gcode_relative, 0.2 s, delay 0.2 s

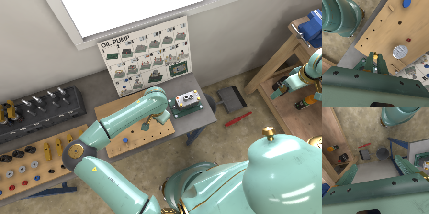R 310 -381 236, 0 0 -100, 0 100 0, 110. L 434 134 124, 0 1 -100, 89 45 0, 12. Base. Camera 189 211 953, 33 -13 -94, -38 -93 0

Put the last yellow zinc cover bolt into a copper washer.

T2 G91 G1 X17.0 Y-32.3 Z-0.2 A0.2 B-0.1 C19.1 S7.4
